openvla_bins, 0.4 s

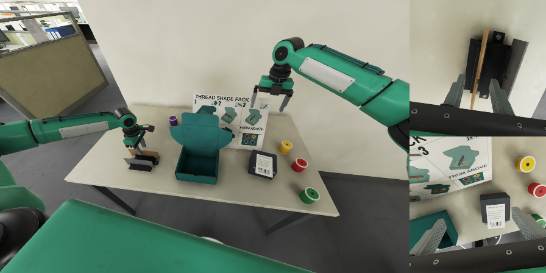R 268 -130 590, 0 69 72, 97 17 -17, 110. L -335 66 726, 0 69 72, -13 71 -69, 40. Base. Head 14 46. Camera 650, 0 -69 -72

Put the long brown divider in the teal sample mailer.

128 128 128 128 128 128 255 128 138 139 129 128 128 93 128 128 128 128 128
